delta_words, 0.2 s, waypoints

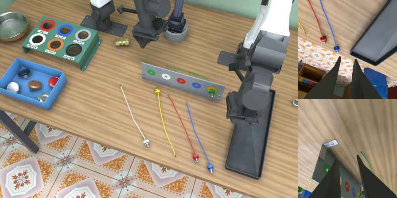R -22 809 705, 21 95 -23, 57 8 82, 30. L 240 767 386, -14 93 -33, 99 11 -11, 22. Camera 911, -1 87 50, 100 1 0

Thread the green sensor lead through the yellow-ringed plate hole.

done
